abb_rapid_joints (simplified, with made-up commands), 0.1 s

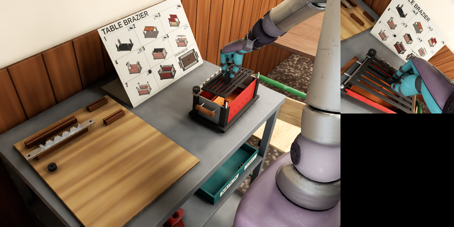R joints 45 19 4 110 50 35 -86, 458 -234 158, 0 0 -100, 99 11 0, 7, tips 15 37 125, 22 58 128, 0 58 130, -10 40 66, -21 39 59. Torso joints 680. Base. Camera -28 526 738, 54 -53 -65, -71 -71 0
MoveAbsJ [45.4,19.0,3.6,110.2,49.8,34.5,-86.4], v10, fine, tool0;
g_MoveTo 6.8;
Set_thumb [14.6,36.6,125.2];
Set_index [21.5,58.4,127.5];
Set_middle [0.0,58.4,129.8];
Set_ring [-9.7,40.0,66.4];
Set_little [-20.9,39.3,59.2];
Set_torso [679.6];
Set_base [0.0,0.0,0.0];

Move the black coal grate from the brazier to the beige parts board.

MoveAbsJ [37.8,12.7,4.5,114.4,45.8,30.5,-74.9], v400, fine, tool0;
g_MoveTo 0.0;
Set_thumb [15.3,53.9,119.3];
Set_index [21.0,48.0,124.7];
Set_middle [1.6,51.4,127.2];
Set_ring [-9.7,40.0,66.5];
Set_little [-20.7,39.4,59.3];
